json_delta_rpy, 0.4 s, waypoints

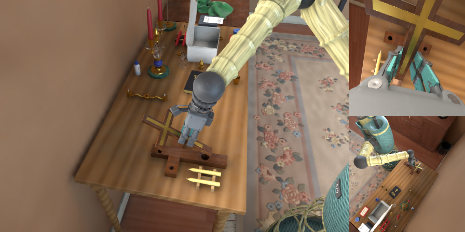R 691 0 131, 22 3 -97, 15 -99 0, 29. Camera 539 538 818, 24 -65 -73, -94 -34 -1

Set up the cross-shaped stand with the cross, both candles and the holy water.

{"arm": {"position": {"x": 33.7, "y": 5.9, "z": 32.9}, "rotation": {"roll": 4.2, "pitch": -28.1, "yaw": -1.0}, "grip": 0.13}}
